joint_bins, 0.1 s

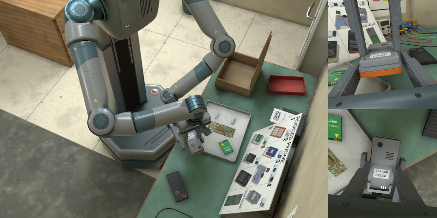R joints 63 29 -73 96 -109 96 -99, 598 -135 99, -6 2 -100, -33 -94 0, 52. L joints 52 5 -116 90 -42 -82 113, 606 -138 64, 94 -34 -6, -34 -94 0, 80. Torso joints 793. Camera 1106 -685 1428, -44 35 -83, 67 74 -4

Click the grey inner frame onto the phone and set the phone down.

130 128 129 123 129 128 124 84 127 130 125 135 126 121 126 160 129
